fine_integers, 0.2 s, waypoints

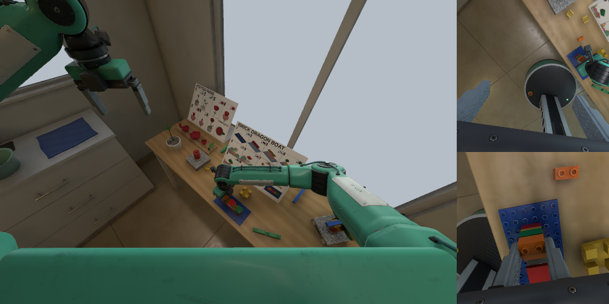R 465 18 70, 1 -1 -100, 74 -68 1, 31. L 491 287 578, 0 0 -100, 0 -100 0, 110. Base. Camera 133 2 827, 64 0 -77, 0 -100 0
46512,1828,6954,28681,12601,36,3076,49059,28682,57753,31403,5,-31,11000,0,0,0

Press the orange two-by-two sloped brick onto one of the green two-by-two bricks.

46442,1756,6523,28682,12603,24,10,49047,28643,57761,31410,5,-25,11000,9,12,3
